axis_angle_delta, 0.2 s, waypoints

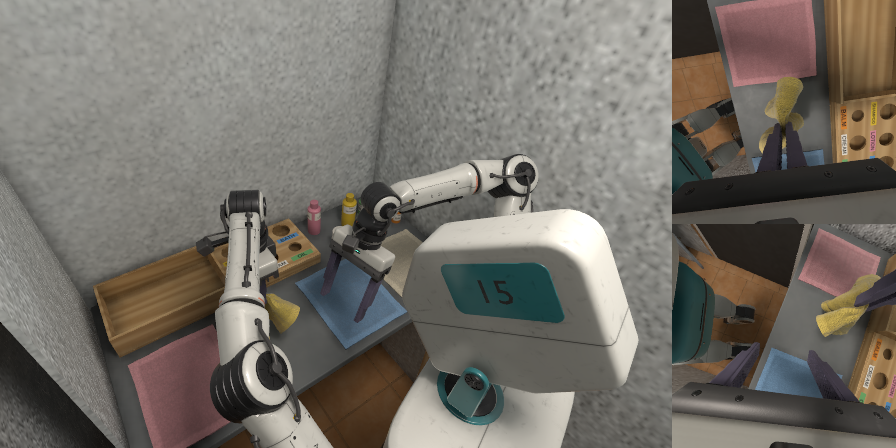R 373 -83 968, 6 30 -95, 100 -7 4, 89. L 524 27 970, 0 0 -100, 95 -30 0, 8. Base. Camera 85 363 1666, 43 -61 -66, -79 -61 4

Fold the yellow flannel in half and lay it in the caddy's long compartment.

right position: 0.4 0.4 0.0; rotation: 0.26 0.06 -0.96 12.4; gripper: 8.7
left position: 0.0 0.0 0.0; gripper: 0.8
base: 0.0 0.0 0.0
